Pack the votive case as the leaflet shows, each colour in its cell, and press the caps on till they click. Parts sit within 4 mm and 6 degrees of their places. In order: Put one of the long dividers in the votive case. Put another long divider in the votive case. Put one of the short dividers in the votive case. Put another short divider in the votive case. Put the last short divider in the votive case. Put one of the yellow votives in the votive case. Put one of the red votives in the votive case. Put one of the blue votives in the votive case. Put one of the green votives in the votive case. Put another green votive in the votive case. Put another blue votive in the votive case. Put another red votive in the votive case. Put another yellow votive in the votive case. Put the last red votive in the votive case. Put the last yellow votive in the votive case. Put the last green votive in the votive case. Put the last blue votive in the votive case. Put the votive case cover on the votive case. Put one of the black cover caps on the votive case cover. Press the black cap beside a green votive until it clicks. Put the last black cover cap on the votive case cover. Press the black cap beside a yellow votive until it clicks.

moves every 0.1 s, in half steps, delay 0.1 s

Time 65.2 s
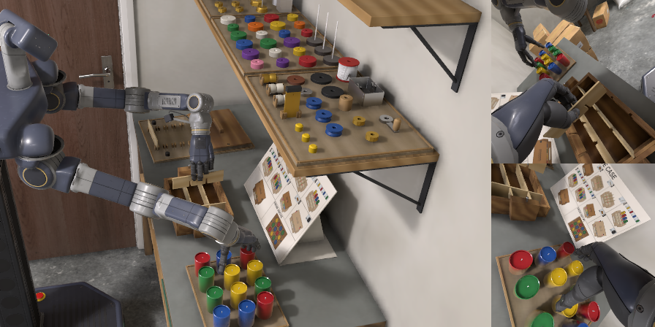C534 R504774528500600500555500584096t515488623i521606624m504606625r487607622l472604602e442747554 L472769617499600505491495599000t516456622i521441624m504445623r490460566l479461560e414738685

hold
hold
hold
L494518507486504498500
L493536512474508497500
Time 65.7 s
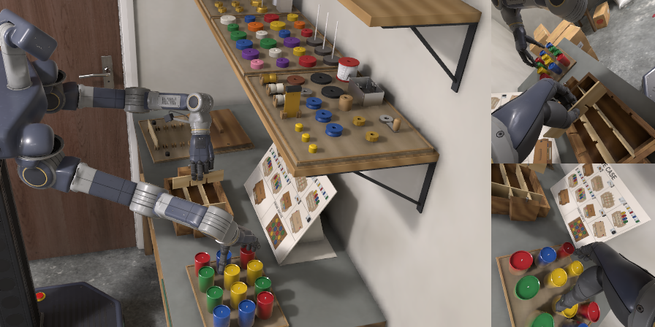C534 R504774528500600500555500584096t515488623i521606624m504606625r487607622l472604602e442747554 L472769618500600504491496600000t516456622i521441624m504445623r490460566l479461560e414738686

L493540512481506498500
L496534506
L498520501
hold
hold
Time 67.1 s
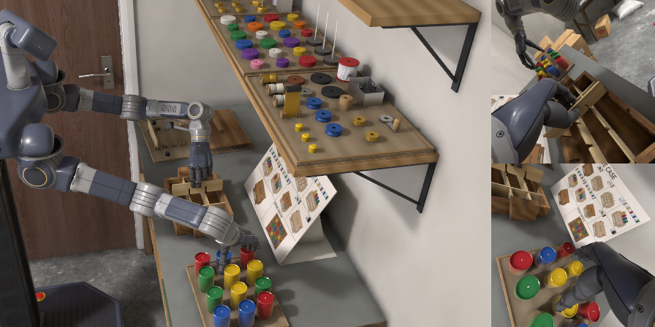C534 R504774528500600500555500584096t515488623i521606624m504606625r487607622l472604602e442747554 L471778619501600493494507600000t516456622i521441624m504445623r490460566l479461560e409748688

L499514498500500500500
L497512499
L496508502
L496504502
hold
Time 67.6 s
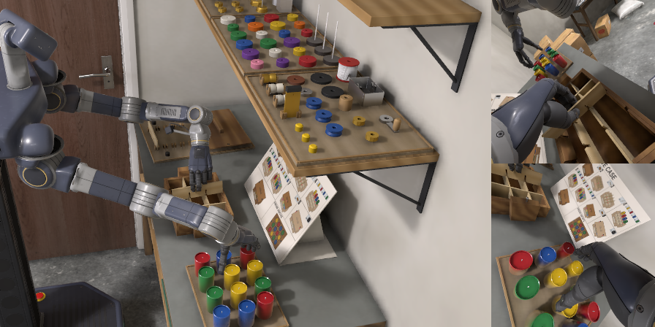C534 R504774528500600500555500584096t515488623i521606624m504606625r487607622l472604602e442747554 L471782619501600492494508600000t516456622i521441624m504445623r490460566l479461560e408750688

hold
L498490501
L498480501e505484502
L496474502
L496476502
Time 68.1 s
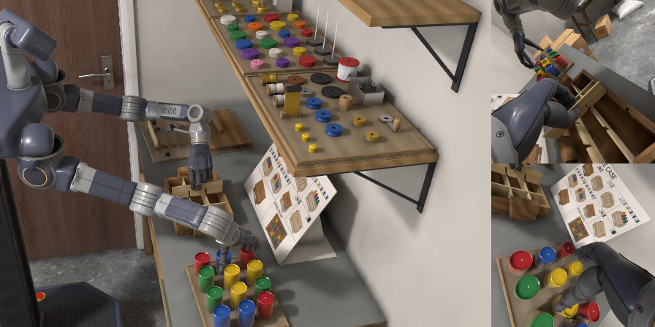C534 R504773528500600500555500584096t515488623i521606624m504606625r487607622l472604602e442747554 L471780619501600492494508600000t516456622i521441624m504445623r490460566l479461560e409749689

L496484502
hold
hold
hold
L497508504
L497518504499502503500
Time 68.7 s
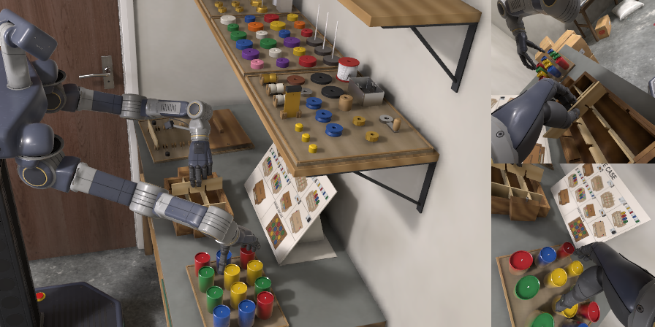C534 R504774528500600500555500584096t515488623i521606624m504606625r487607622l472604602e442747554 L471777619501600492494508600000t516456622i521441624m504445623r490460566l479461560e409748689

L498518501
L499514498
L499512498
L498510501
L496504502
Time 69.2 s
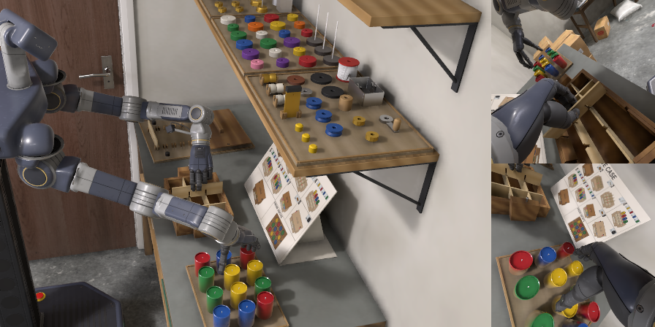C534 R504774528500600500555500584096t515488623i521606624m504606625r487607622l472604602e442747554 L471782619500600492495508600000t516456622i521441624m504445623r490460566l479461560e409749688

hold
hold
hold
L498516501
L496532502
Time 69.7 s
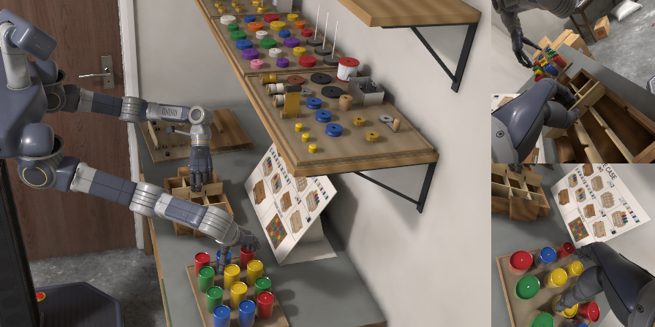C534 R504774528500600500555500584096t515488623i521606624m504606625r487607622l472604602e442747554 L471783619500600492495508600000t516456622i521441624m504445623r490460566l479461560e409750688

L496540502
L499538503
L498528501
L496518502
L496508502
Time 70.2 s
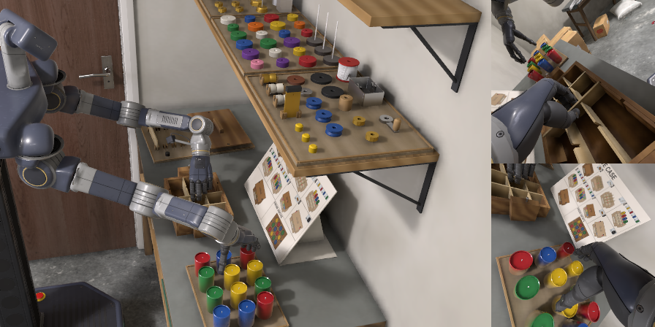C534 R504774528500600500555500584096t515488623i521606624m504606625r487607622l472604602e442747554 L471792619500600492495508600000t516456622i521441624m504445623r490460566l479461560e407754687

hold
hold
Lt500492497i500504499m500504499
L498496501t500501500i500501500m500501500
L498472501t500502500i500499500m500499500e507480506
L495446504t500502500i500497500m500497500
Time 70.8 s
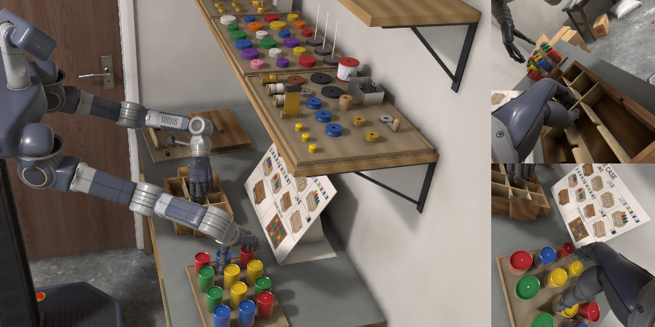C534 R504774528500600500555500583096t515488623i521606624m504606625r487607622l472604602e442747554 L471792619500600492495508600001t516458623i522440625m504444623r490460566l479461560e407755687

L489438519500498500500t500501500
L480446536500494500500t500501500
L470462558500482500500t500502500
L464476573501470502500t499507501i501500500m501499501
L461490576501464502500t499508501i501501500m502497501e441520566
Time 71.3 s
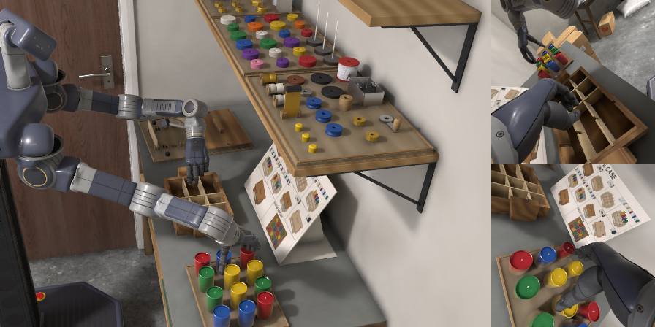C534 R504774528500600500555500584096t515488623i521606624m504606625r487607622l472604602e442747554 L465779631501600493482507598007t516461623i522437625m504441624r490460566l479461560e401752698

L461496576501462502500t499507501m502497501e433522560
L460500579501462502500i501500501m502497501e432522552
L460500579501462502500t500502501
L461500576502462504500
L461498576502464504500
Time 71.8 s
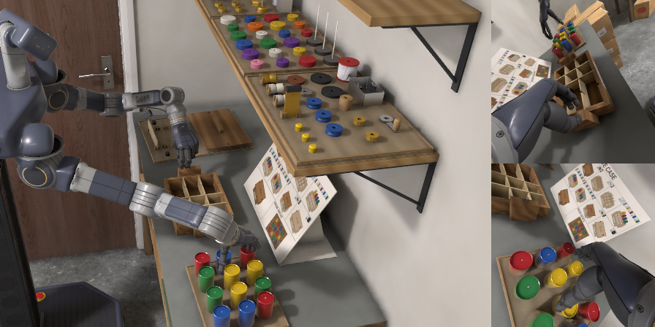C534 R504773528500600500555500584096t515488623i521606624m504606625r487607622l472604602e442747554 L455778652502600494448506585016t515469624i523437626m506438625r490460566l479461560e381759713

L462498578503464501500
L462500578503462501500e430512525
L461500576502462504500
L461498576502464504500
L462498578503464501500
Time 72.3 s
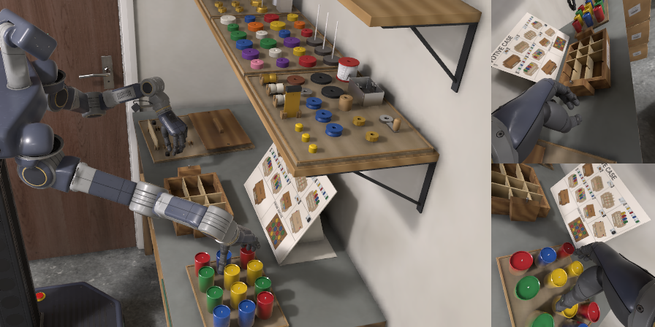C534 R504773528500600500555500584096t515488623i521606624m504606625r487607622l472604602e442747554 L446778671502600496424504565016t515469624i523437626m506438625r490460566l479461560e365763718

L462500578503462501500t500501500
L461498576501462502500e441508501
L461498576501462502500e443504501
L461500576504462503500
L463500575504464503500
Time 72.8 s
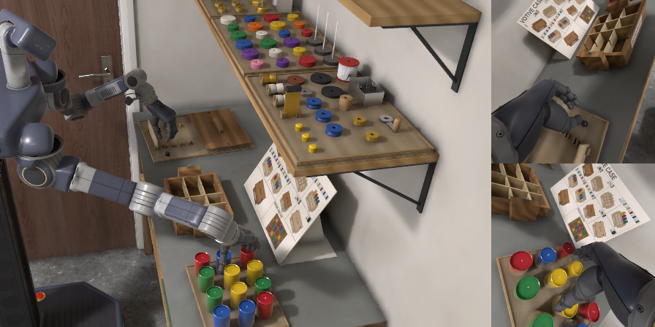C534 R504773528500600500555500583096t515488623i521606624m504606625r487607622l472604602e442746554 L436778692502600497406503533017t515469624i523437626m506438625r490460566l479461560e347766718

L464498577503464501500
L462498578501462502500
L461500576501462502500e462502494
L462506573503464501500e464502490
L467524566504472503500e467512482
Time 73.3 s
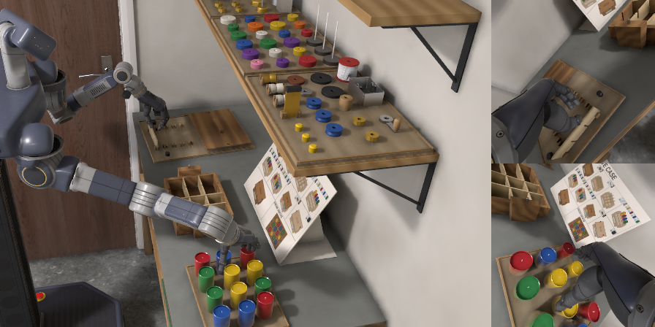C534 R504773528500600500555500584096t515488623i521606624m504606625r487607622l472604602e442747554 L425778713501600499400501498017t515470624i523437626m506438625r490460566l479461560e335769715

L473538555501482502500e473518475
L483530530
L494510510502498499500
hold
hold
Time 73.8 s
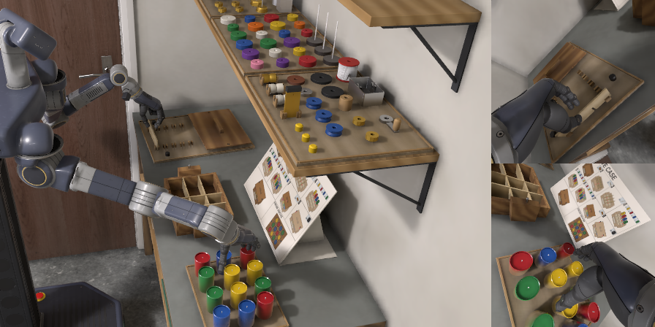C534 R504773528500600500555500584096t515488623i521606624m504606625r487607622l472604602e442746554 L421784723500600500401500487017t515470624i523437626m506438625r490460566l479461560e329772711

hold
hold
L498500496
hold
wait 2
L499508498
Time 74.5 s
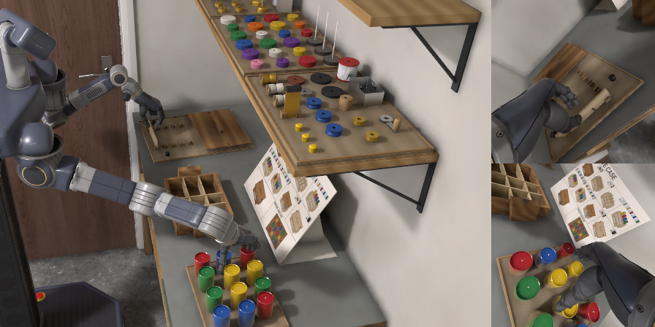C534 R504773528500600500555500584096t515488623i521606624m504606625r487607622l472604602e442746554 L421785723500600500401500487017t515470624i523437626m506438625r490460566l479461560e329772710

L501516497
L501522497
L499526498
L498526501
L497524499
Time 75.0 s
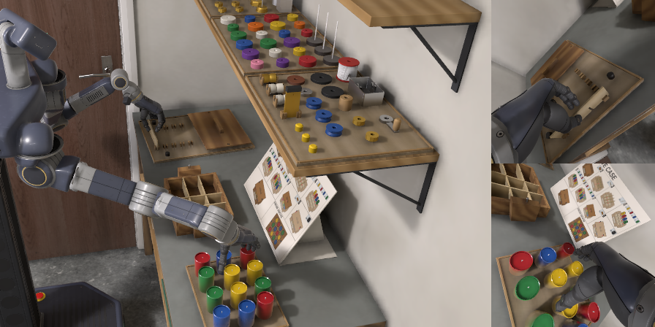C534 R504773528500600500555500584096t515488623i521606624m504606625r487607622l472604602e442746554 L421790722500600500401500487017t515470624i523437626m506438625r490460566l479461560e328775707

L497514499
hold
hold
Lt500494500i498503500m498504500
Lt501488498i498507498m498506498
Lt501488498i498507498m499507498
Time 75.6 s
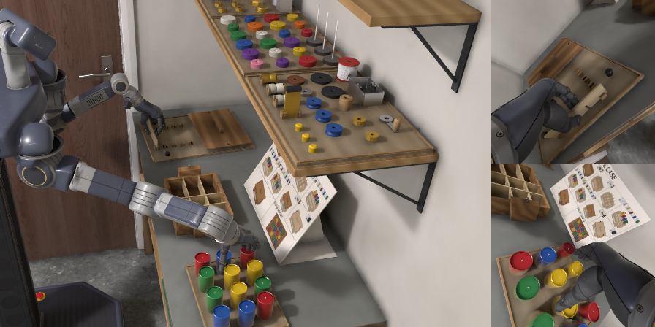C534 R504773528500600500555500583096t515488623i521606624m504606625r487607622l472604602e442746554 L421793722500600500401500487015t515469625i523438626m506438625r490460566l479461560e328776705

Lt502487497i499507498m499507497
Lt502487495i499507497m500506497
Lt502484494m500506497
Lt502485494i500507497m500506497
Lm500507496
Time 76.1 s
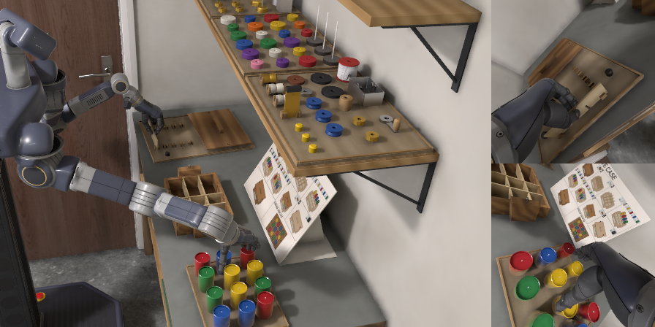C534 R504773528500600500555500584096t515488623i521606624m504606625r487607622l472604602e442746554 L421793722500600500401500487000t516458623i521443624m504446623r490460566l479461560e328776706

Li500508497
hold
hold
L498476501
L498452501498498501500
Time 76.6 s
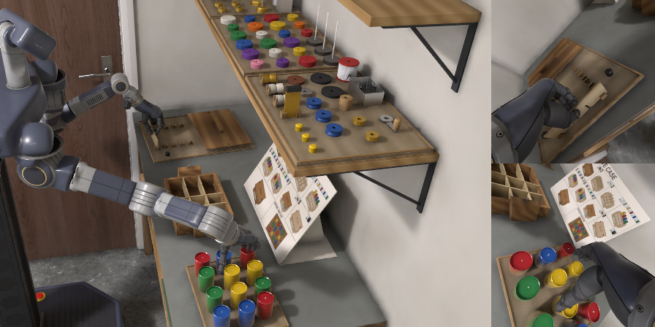C534 R504773528500600500555500584096t515488623i521606624m504606625r487607622l472604602e442746554 L421793722500600500401500487000t517458623i522442624m504446622r490460566l479461560e328776706

L498442501e513466541
L499444498500500500500e512464539
L503444492
L506446484
L513452472500504500500
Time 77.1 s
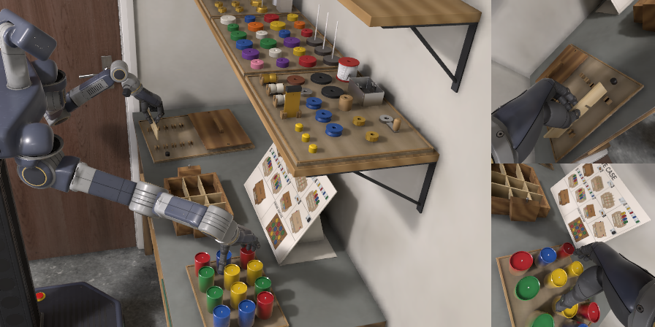C534 R504773528500600500555500584096t515488623i521606624m504606625r487607622l472604602e442747554 L422779722500600500401500486000t517458623i522442624m504446622r490460566l479461560e331769714

L518460458500512500500
L525470446501524502500
L531480434501532502500
L533490429500536500500e543480515
L533494429500538500500
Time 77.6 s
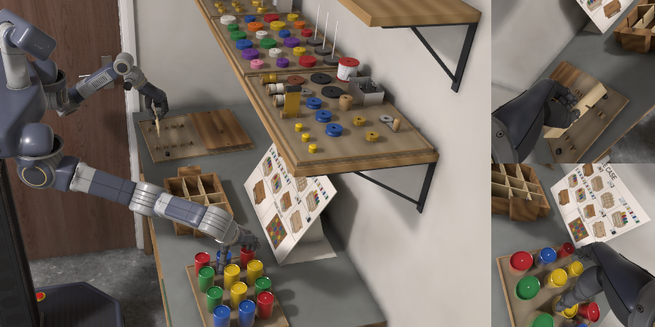C534 R504773528500600500555500583096t515488623i521606624m504606625r487607622l472604602e442747554 L428769710499600501400499502000t517458623i522442624m504446622r490460566l479461560e340762721

L533498429500538500500
L535500428500538500500
L533500429501538502500
L533498429501538502500
L534498431500538500500e561482498
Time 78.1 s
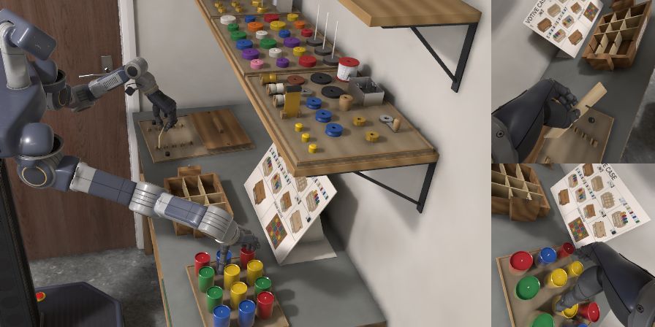C534 R504773528500600500555500584096t515488623i521606624m504606625r487607622l472604602e442746554 L437769691498600502407498538000t517458623i522442624m504446622r490460566l479461560e354759723

L533498429500538500500e562482495
L533500429500538500500e566482491
L533498429500538500500e568484485
L533498429500538500500e568480481
L533498429500538500500
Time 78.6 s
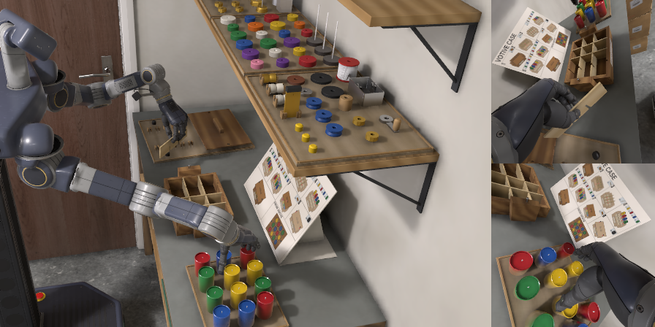C534 R504773528500600500555500584096t515488623i521606624m504606625r487607622l472604602e442747554 L448769669498600503429496571000t517458623i522442624m504446622r490460566l479461560e375752720

L533500429500538500500
L533498429500538500500
L533498429500536500500
L534498431500536500500
L533500429500538500500
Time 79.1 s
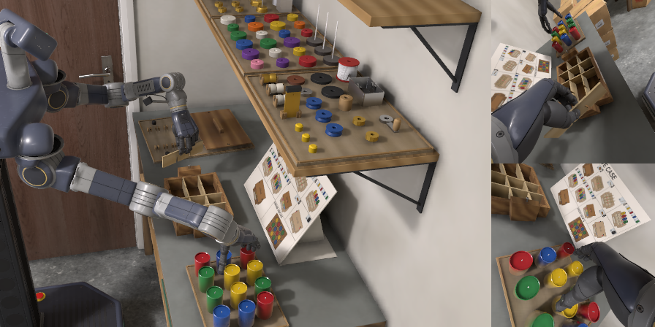C534 R504773528500600500555500584096t515488623i521606624m504606625r487607622l472604602e442747554 L457769652498600504456495590000t517458623i522442624m504446622r490460566l479461560e391748712

L533498429500538500500e565470445
L532500432500538500500e560468440
L528500438500534500500
L517500461500522500500
L503498488
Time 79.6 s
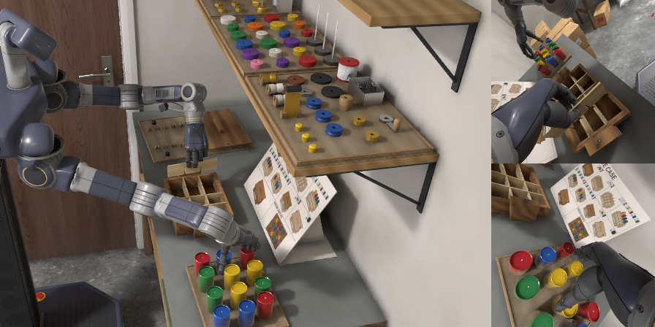C534 R504773528500600500555500584096t515488623i521606624m504606625r487607622l472604602e442746554 L467769633499600505490495599000t517458623i522442624m504446622r490460566l479461560e407741696

hold
hold
hold
hold
L498500501
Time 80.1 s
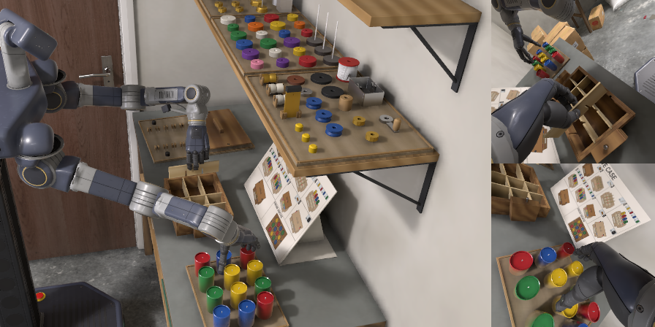C534 R504773528500600500555500584096t515488623i521606624m504606625r487607622l472604602e442747554 L467769632499600505493495600000t517458623i522442624m504446622r490460566l479461560e409741694

L499500503
hold
hold
hold
L495518503490500498500
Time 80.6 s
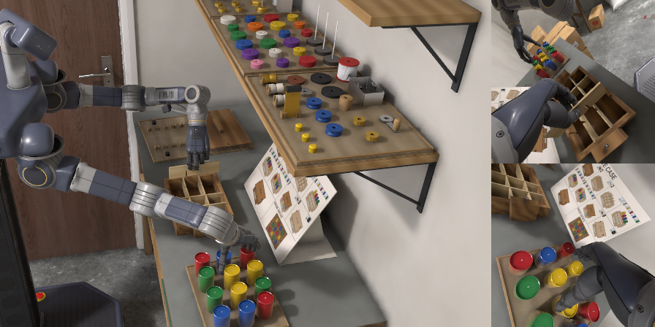C534 R504773528500600500555500584096t515488623i521606624m504606625r487607622l472604602e442746554 L468769632499600505493495600000t517458623i522442624m504446622r490460566l479461560e408741694

L494536505483500497500
L494540505488500499500
L496534502
L498520501
L498506501
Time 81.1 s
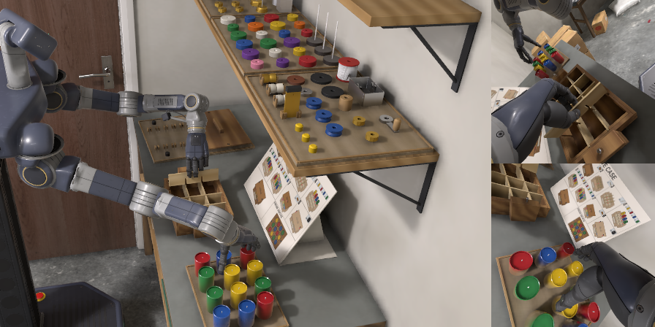C534 R504773528500600500555500584096t515488623i521606624m504606625r487607622l472604602e442746554 L467778632500600497493503600000t517458623i522442624m504446622r490460566l479461560e405748696

hold
hold
L497506504
L497512504502500499500
L498514501
L498512496
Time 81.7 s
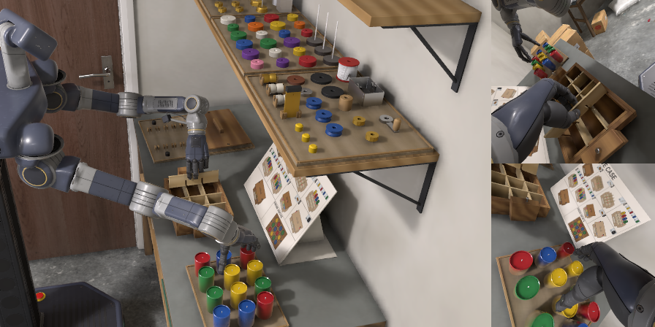C534 R504773528500600500555500584096t515488623i521606624m504606625r487607622l472604602e442746554 L467779632500600498493502600000t517458623i522442624m504446622r490460566l479461560e404749696

L496510497
L496508502
hold
L498502501
hold
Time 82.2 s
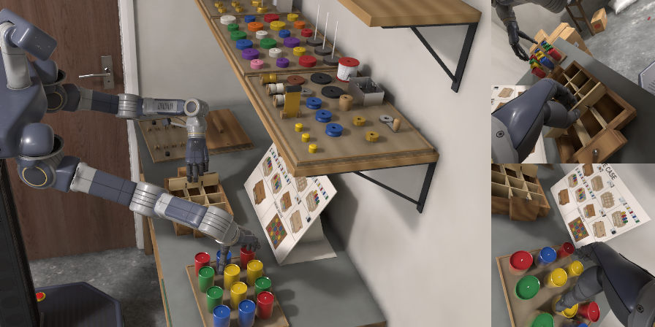C534 R504774528500600500555500584096t515488623i521606624m504606625r487607622l472604602e442746554 L467782632500600498493502600000t517458623i522442624m504446622r490460566l479461560e404751695

hold
L496514502e500502500
L496532502e497508499
L498540501
L498538501
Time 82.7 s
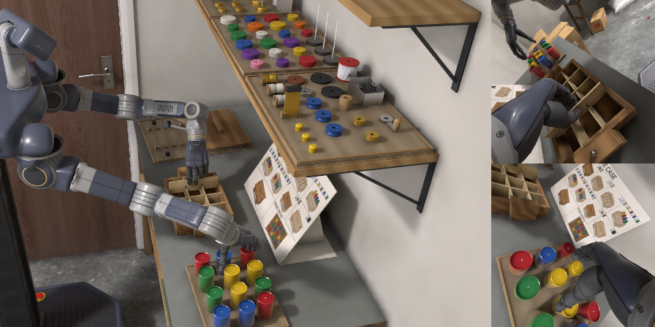C534 R504774528500600500555500584096t515488623i521606624m504606625r487607622l472604602e442747554 L467786632500600498493502600000t517458623i522442624m504446622r490460566l479461560e403752696

L498528501
L498518501
hold
L496502502
hold
